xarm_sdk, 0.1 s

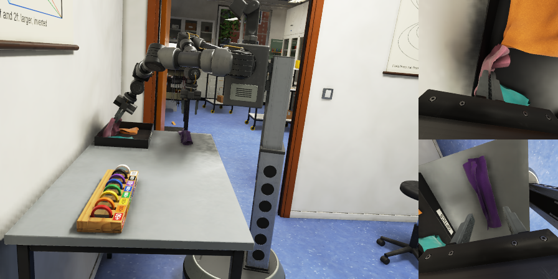R 343 -121 152, 0 1 -100, -98 -22 0, 61. L 696 35 93, 49 12 -87, -84 -21 -50, 3. Base. Camera -24 1655 464, 13 -96 -25, -98 -16 9
right.set_servo_cartesian([342.8, -120.9, 151.6, -179.8, 0.3, -77.2])
right.set_gripper_position(471)
left.set_servo_cartesian([695.9, 35.1, 93.0, -149.9, 0.0, -75.9])
left.set_gripper_position(20)
base.move(0.0, 0.0, 0.0)

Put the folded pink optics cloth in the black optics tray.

left.set_servo_cartesian([692.2, 33.8, 89.7, -149.9, 0.0, -75.9])
left.set_gripper_position(0)
